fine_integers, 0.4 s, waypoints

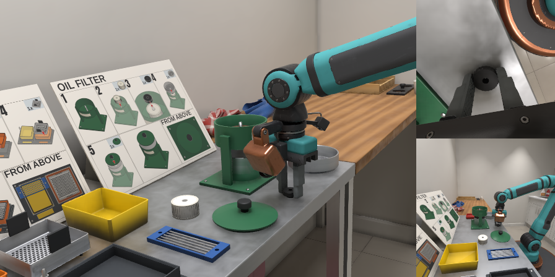R 392 1 17, 0 0 -100, -97 26 0, 32. Camera -23 837 401, 58 -77 -27, -81 -58 -6
39159,78,1664,19075,-24910,-6,3198

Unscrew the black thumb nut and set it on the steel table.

39160,78,1672,19076,-24906,-11,5398
